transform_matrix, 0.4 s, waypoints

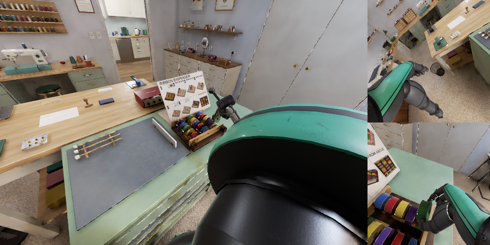R 340 -667 119, 37 -7 -93, -19 -98 0, 34, tips 15 12 125, 15 77 125, 7 45 63, -10 42 56, -22 42 51. L 396 451 455, 0 0 -100, -100 0 0, 96, tips 15 12 123, 21 -106 124, 4 -106 125, -13 -107 122, -28 -104 102. Base. Head -48 37. Camera 102 -65 562, 50 -59 -63, -74 -67 4
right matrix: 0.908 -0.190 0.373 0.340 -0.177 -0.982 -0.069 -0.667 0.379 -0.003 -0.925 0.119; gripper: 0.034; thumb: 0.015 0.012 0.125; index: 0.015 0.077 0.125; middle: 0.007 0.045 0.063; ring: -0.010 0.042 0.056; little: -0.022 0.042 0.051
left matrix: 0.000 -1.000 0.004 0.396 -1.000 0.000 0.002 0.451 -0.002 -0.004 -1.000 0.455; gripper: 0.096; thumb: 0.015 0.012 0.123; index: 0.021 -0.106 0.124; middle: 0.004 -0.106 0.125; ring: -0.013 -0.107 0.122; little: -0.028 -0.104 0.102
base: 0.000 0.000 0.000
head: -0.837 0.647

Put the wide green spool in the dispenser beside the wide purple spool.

right matrix: 0.902 -0.196 0.385 0.343 -0.181 -0.981 -0.076 -0.667 0.392 -0.001 -0.920 0.096; gripper: 0.018; thumb: 0.016 0.025 0.123; index: 0.016 0.064 0.124; middle: 0.007 0.044 0.063; ring: -0.010 0.043 0.056; little: -0.021 0.041 0.052
left matrix: -0.002 -1.000 0.004 0.396 -1.000 0.002 0.001 0.451 -0.001 -0.004 -1.000 0.455
